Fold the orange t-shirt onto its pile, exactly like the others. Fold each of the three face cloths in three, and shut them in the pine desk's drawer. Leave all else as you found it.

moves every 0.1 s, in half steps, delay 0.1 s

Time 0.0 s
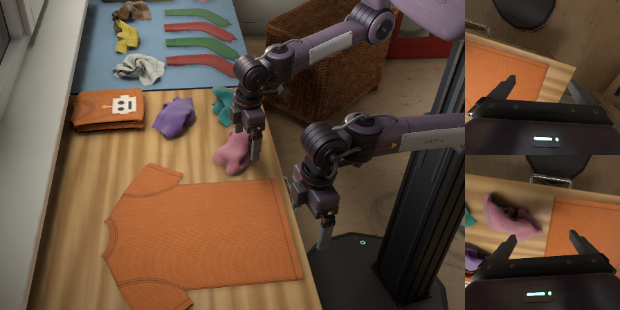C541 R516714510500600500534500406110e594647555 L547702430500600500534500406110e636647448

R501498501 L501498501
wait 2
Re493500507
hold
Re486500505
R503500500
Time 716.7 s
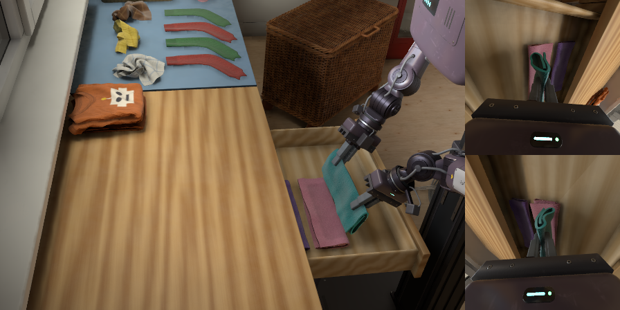C541 R583744524448581472582557512009e654627573 L589744482442581512418444488007e624656405

R506504500 L506506500502500496500
hold
hold
hold
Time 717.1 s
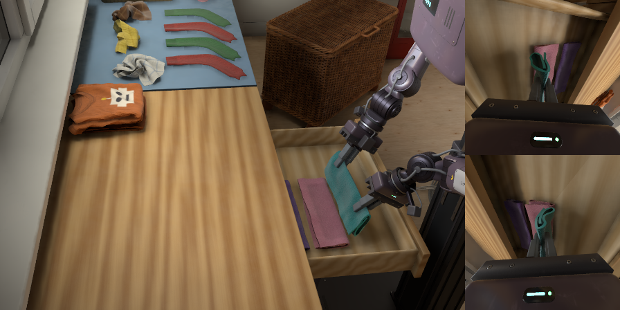C541 R583745524449581472582556512009e654627573 L589744483444582513417445488007e624656404

hold
R499500499 L499500499
L497500497
hold
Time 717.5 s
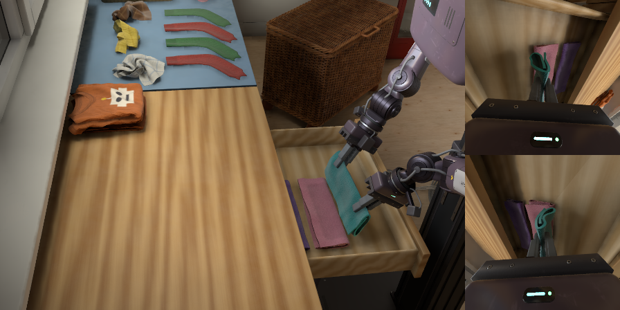C541 R583745524449581472582556512009e654628573 L589744482444582513417445488007e624656404

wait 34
R501500499 L501500499
R504504499 L504504499
R506508500501500499500 L507508499
R506510500 L508510500499500499500
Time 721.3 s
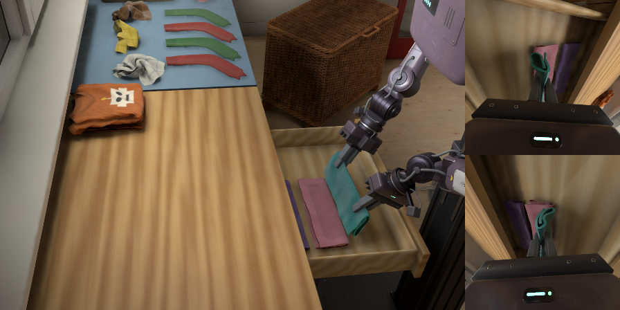C541 R583745524449581472582556512009e654628573 L589745482444582513417445488007e624656404

R507508499501500499500 L507510502
R507508499501502499500 L507508502500500497500
R507508499 L508508500
R506508500500500497500 L507510499500500497500
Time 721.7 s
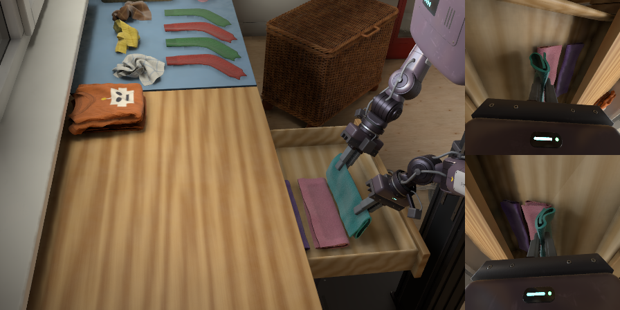C541 R585747524450582473583555512009e654629571 L590747483444582512417445488007e625656406

R506508500502500496500 L507510499
R506510500 L508510500500500497500
R507510499502500496500 L508508500499500496500
R508508500502500496500 L507508499500500494500
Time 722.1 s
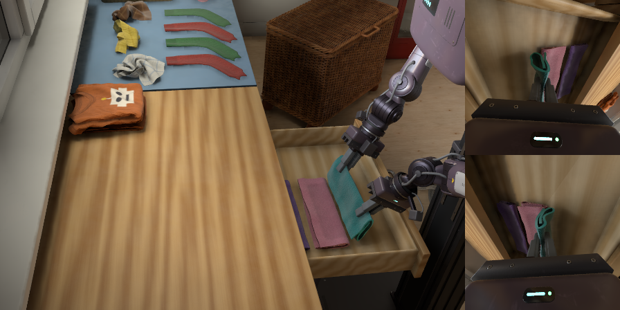C541 R586749524451583473584553512009e653630571 L592749483445583512416447488007e626656407

R508508500502500496500 L507510499500500494500
R507510499503500494500 L508510500500500494500
R507510499503502492500 L507510502500498492500
R508510500502502493500 L506510500500498492500
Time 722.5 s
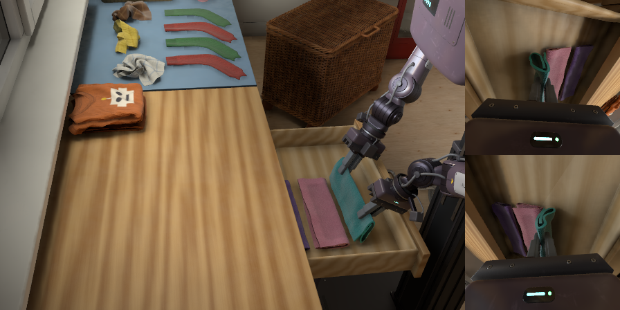C541 R587751525454585474585550513009e653630570 L594751483448585512414449488007e626656407

R508510500502500493500 L508510500500500492500
R508510500503500492500 L508510500500500492500
R508510500503500492500 L508510500500500492500
R507510499502500493500 L510510499500500492500
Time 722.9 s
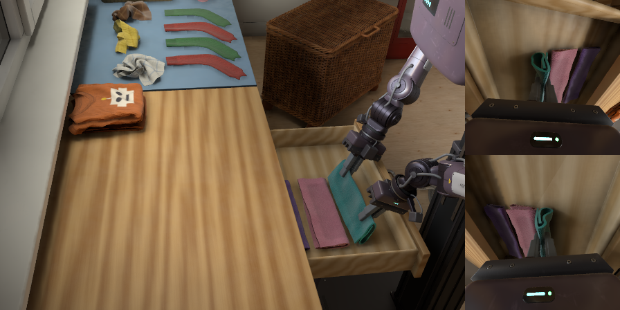C541 R589754525458588476588545513009e652631570 L595754483453588511412455488007e627656407

R508510500502500490500 L510510499502500490500
R508508500503500489500 L508510500502500490500
R508508500503502489500 L508510500500500489500
R510510499502502490500 L510510499500500489500
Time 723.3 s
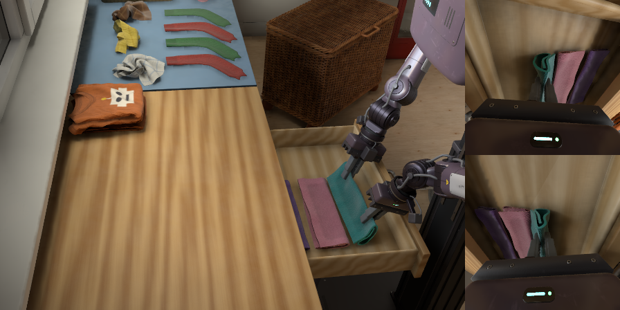C541 R591756525465591478591538514009e651633569 L597756484460591512409461487007e628656407

R510510502502500490500 L510508499502498487500
R510508502503500489500 L510508499502498487500
R510508502503500489500 L511508500500500489500
R511508500503500489500e500506492 L511508503500500489500
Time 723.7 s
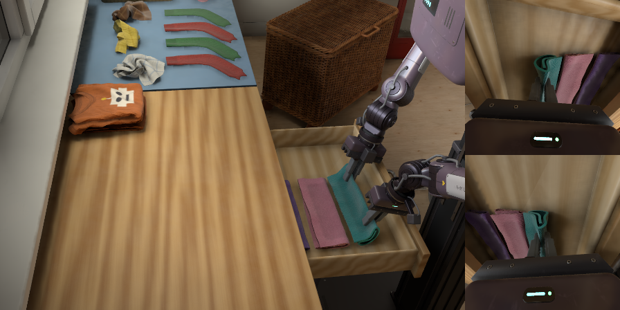C541 R593758525472594480594531514009e650634569 L599759484468594512406469487007e629656406

R511508500503500489500 L511508503502500487500
R511508500503500489500 L511508500502500487500
R510508502503500489500 L510508499500500489500
R511508500503500489500 L511508500500500489500
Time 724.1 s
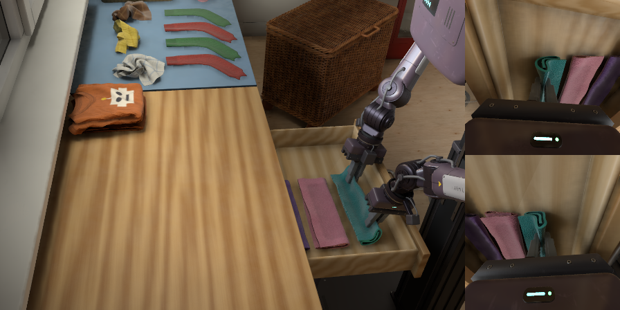C541 R595760526479596481596524514009e650635568 L601760484475596512404476486007e630656406

R511508500505500490500 L513508502500500489500
R511508500503500489500 L511508500500500489500
R511506500503500492500 L511506500499500490500
R504502502502502496500
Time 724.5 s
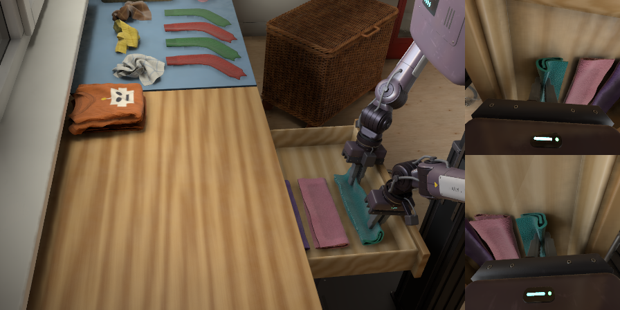C541 R598762526487598484598516515009e649636567 L604762484482598512402484486007e631656407

L501502499500500497500
hold
hold
R500498497501498499500 L500498497500500497510
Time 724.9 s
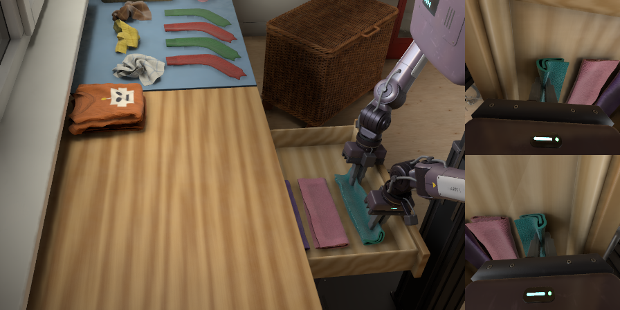C541 R598762526488598484598514514009e648636567 L604762485484598512402486486007e631656407

R500498497501498499511 L501498499501500499512
R501498499500500497500 L501498499501498499500
R501496499500500497513 L501496499500498497514
R504494499502500496500 L501494501499500496500
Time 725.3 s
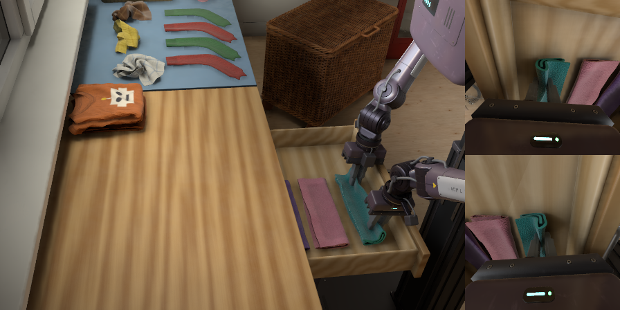C541 R598762526489598484598513514009e648637567 L604762484485598512402487486020e631656407

R506492500500500494500 L507492502500500494500
R508490500500500494500 L510488502502500493500
R511488500502500493500 L510488499502500493500e500498489
R511484500 L510486502502500496500
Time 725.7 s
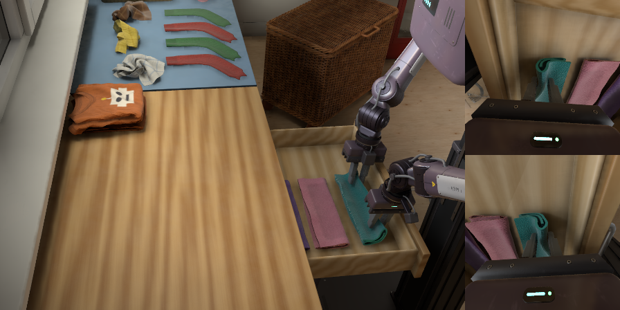C541 R599761526493599485598509515022e649636568 L605760485489599512401491486021e632656406

R508482500502500496500 L508484500500500497500
R507478499 L508478500500500497500
R506476500 L507476499
R503472500 L503470500
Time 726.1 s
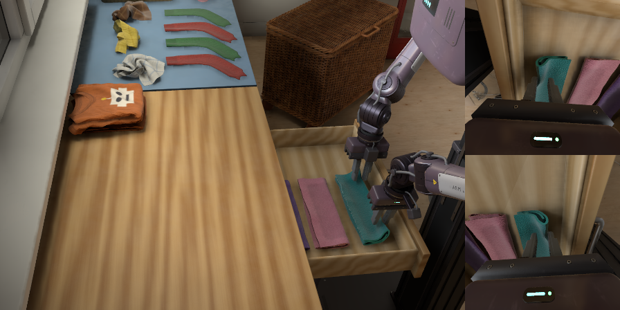C541 R601757526496599486599506515022e650634569 L607757485492599513401494486021e633655404

R499466499 L500466500
R499458499499500501500 L497460497
R494452497500500503503 L493452498500500503503
R492446497500500503500 L490446498500500506500
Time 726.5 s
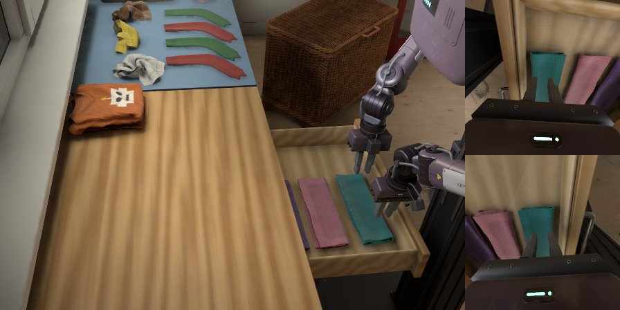C541 R601748527495599485599507515022e653628573 L607748485492599513401494486021e633654399

R489444497500500503500e515472513 L489446497
R493464498 L493466496
L497488500
hold
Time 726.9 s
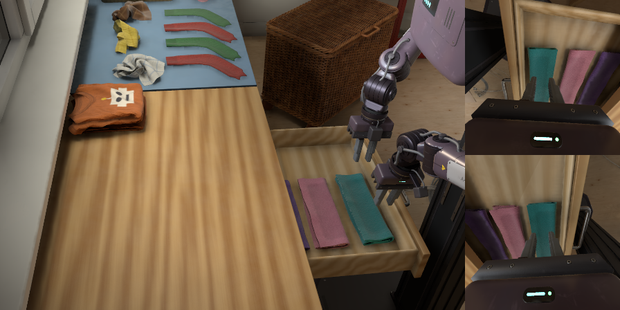C541 R599739526494599485599508515025e655624575 L605739484490599513401492486024e632653396

L500500500
hold
hold
R516490493501500507500 L498486489500500503507
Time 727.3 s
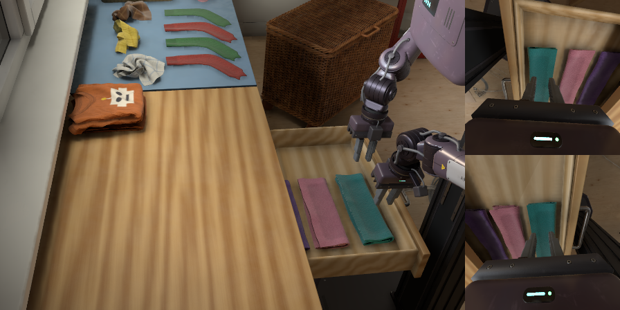C541 R599739526494599485599508515025e655624575 L605739485490599513401492486024e632653396

R530478491501500513500 L494472481500500503513
R537476490502502514500 L494466479500500503500
R537480490502502514503e512468510 L494468479500500503521
R538484491505500514500e502474517 L494470479
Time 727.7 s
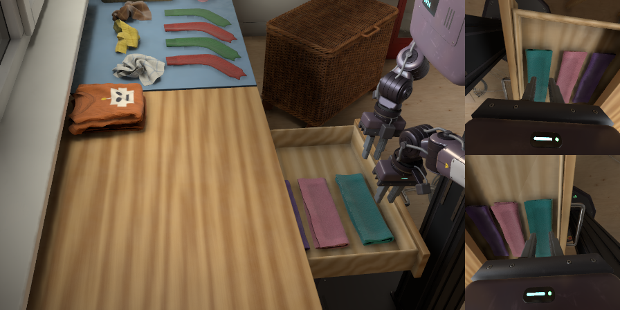C541 R606734524484598487597518514025e659616578 L604732481487598513402489486038e630651391

R538488491505500514500e494484520 L494470479500500503514
R537494493502502514500e492490515 L491472478
R538498494502502514500e496496507 L491474478499500501507
R543500493502502514500e499500501 L491476476498500504500
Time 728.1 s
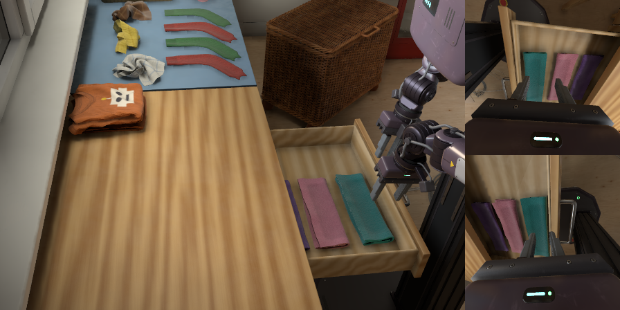C541 R614733523475596489595527514028e658614580 L602727476486598512402488486059e630649386

R544502491502502514500e500506497 L491476476498500504507
R543504493502502514500e500510494 L489478477
R540504493502502514500e500512492 L489478477500500500507
R536504494501500516500e499514490 L489478477501500501500
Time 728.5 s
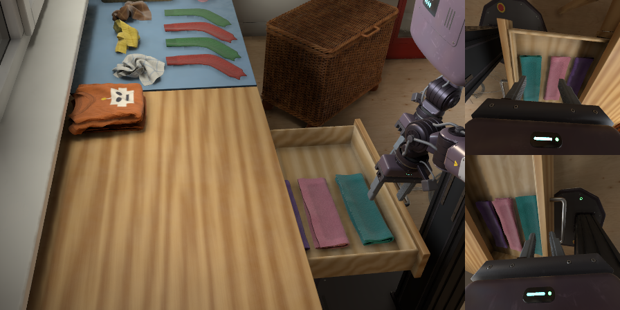C541 R624733521463592491592538513028e657616580 L600721471484598512402486486073e629645380

R530506497502500514500e498518489 L488480476500500503507
R521510499501502510500e496518490 L488482476
R516514502500502506500e496516493 L488482476499500501508
R513520502e492520494 L488482476
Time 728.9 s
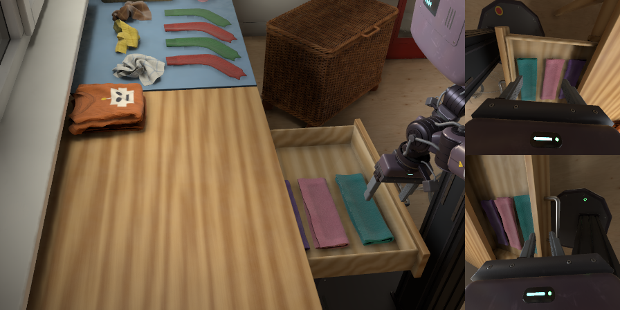C541 R629735521456589492588545513028e657619578 L598717466483598512402485486087e630643377

R511524500500500503500e488526493 L485482475501500501507
R508528500501500504500e485530487 L487484474501500501500
R508534500501500504500e485532484 L485486473499500501507
R507540502500500503500 L485486473499500501500
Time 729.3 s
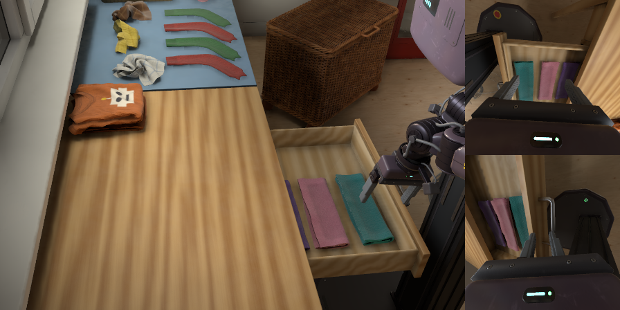C541 R631741521453588492587548513028e654624576 L595713461482598512402484486102e634639373

R506542503500500503500 L485488473499500501508
R504544502500500503500 L484486474
R503544500500500503500 L487490474
R500528500 L492494483
